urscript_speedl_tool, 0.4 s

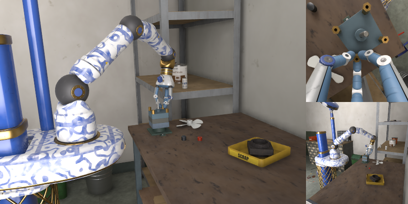R 35 301 1289, -15 96 -25, -65 10 75, 8, tips 0 -13 146, 11 5 147, -10 6 145. Base. Camera 420, -1 21 98, 100 5 0

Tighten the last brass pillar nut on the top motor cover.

speedl(in_tool([0.000, 0.000, 0.000, 0.00, 0.00, 2.23]), a=5)
rq_move(255)
set_thumb([0.000, 0.000, 0.000])
set_index([0.000, 0.003, 0.002])
set_middle([-0.003, -0.003, 0.000])
set_base([0.000, 0.000, 0.000])
